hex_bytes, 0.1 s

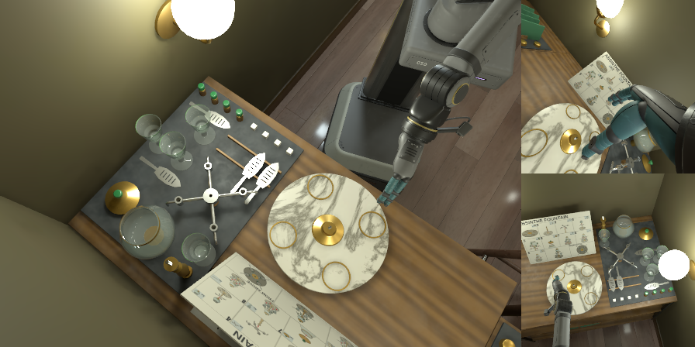R 275 746 252, -8 99 -15, -46 -17 -87, 81, tips 13 -10 103, 18 89 104, 3 90 105. Base. Camera 1044, 0 94 34, 100 0 0

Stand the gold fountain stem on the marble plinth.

8087F87F97FA7FD7FF00080080080080080080080080080085D7B87DC
